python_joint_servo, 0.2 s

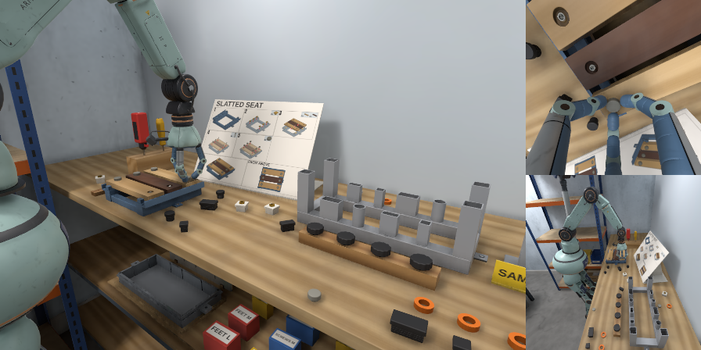R joints -1 33 112 0 29 -31, 449 13 69, 0 0 -100, 84 54 0, 23, tips 0 -20 145, 18 10 145, -16 9 145. Torso joints 307. Base. Camera -114 -726 354, 74 60 -30, 62 -78 -2
arm.servo_j([-0.026, 0.579, 1.962, 0.002, 0.509, -0.542])
arm.gripper.move(0.023)
arm.move_thumb(0.000, -0.020, 0.145)
arm.move_index(0.018, 0.010, 0.145)
arm.move_middle(-0.016, 0.009, 0.145)
torso.move(0.307)
base.move(0.000, 0.000, 0.000)

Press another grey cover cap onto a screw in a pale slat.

arm.servo_j([-0.026, 0.576, 1.962, 0.002, 0.512, -0.542])
arm.gripper.move(0.029)
arm.move_thumb(0.000, -0.023, 0.146)
arm.move_index(0.021, 0.012, 0.146)
arm.move_middle(-0.018, 0.011, 0.146)
